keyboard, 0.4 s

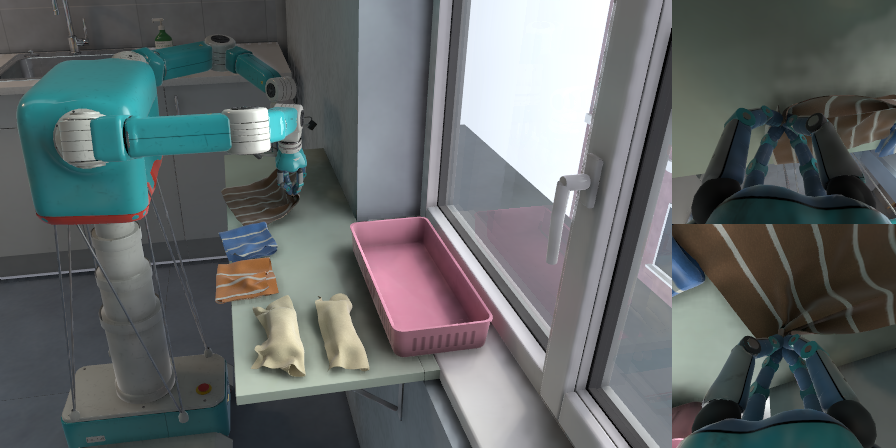R -122 690 1508, 0 99 16, 76 -11 64, 2, tips 0 -9 123, 7 0 125, 0 6 121, -8 0 124. L -159 692 1706, 1 99 -15, 82 -10 -57, 0, tips 0 5 121, 11 0 119, 0 -8 122, -9 0 124. Base. Camera 768, 0 47 88, 100 1 0

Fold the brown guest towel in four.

R> d2 f3 w4 x2 L> d4 f3 w4 x1
